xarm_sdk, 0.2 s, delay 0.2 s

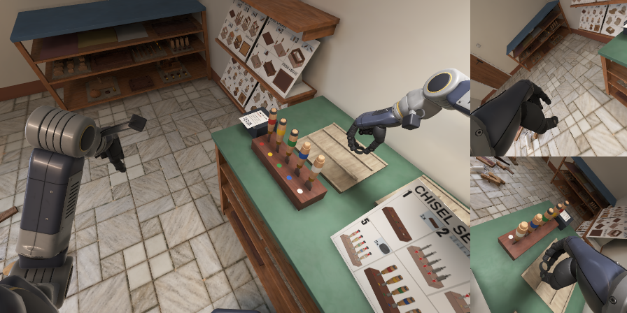R 574 -346 230, -13 -8 -99, 65 74 -15, 18, tips 15 30 124, 24 64 125, 6 62 125, -10 43 56, -22 42 51. L 460 308 272, 0 0 -100, -91 -42 0, 17, tips 15 -25 125, 15 -69 126, 6 -43 74, -10 -41 66, -21 -39 59. Base. Camera 111 3 716, 65 3 -76, 4 -100 0
right.set_servo_cartesian([574.0, -345.7, 230.5, -171.6, -2.5, 138.4])
right.set_gripper_position(157)
right.move_thumb(15.4, 30.1, 123.7)
right.move_index(24.0, 64.1, 125.2)
right.move_middle(5.6, 61.6, 124.8)
right.move_ring(-9.6, 42.9, 55.9)
right.move_little(-21.9, 41.8, 51.0)
left.set_servo_cartesian([460.2, 308.5, 272.4, -179.9, -0.1, -65.2])
left.set_gripper_position(148)
left.move_thumb(15.3, -24.6, 124.7)
left.move_index(14.9, -69.4, 125.8)
left.move_middle(6.5, -43.2, 73.7)
left.move_ring(-9.8, -40.7, 66.4)
left.move_little(-21.5, -38.9, 59.3)
base.move(0.0, 0.0, 0.0)

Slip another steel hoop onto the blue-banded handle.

right.set_servo_cartesian([585.4, -250.5, 249.1, -177.3, -1.2, 147.0])
right.set_gripper_position(27)
right.move_thumb(15.8, 39.9, 121.5)
right.move_index(22.5, 58.9, 123.2)
right.move_middle(6.4, 57.3, 123.1)
right.move_ring(-9.7, 42.5, 56.0)
right.move_little(-21.3, 41.0, 51.6)
left.set_servo_cartesian([460.3, 308.4, 272.1, -179.9, -0.1, -65.2])
left.move_thumb(15.3, -23.9, 124.2)
left.move_index(15.2, -69.8, 125.4)
left.move_middle(6.4, -43.3, 74.0)
left.move_ring(-9.8, -40.7, 65.9)
left.move_little(-21.2, -39.0, 59.2)
base.move(0.1, 0.0, 0.0)
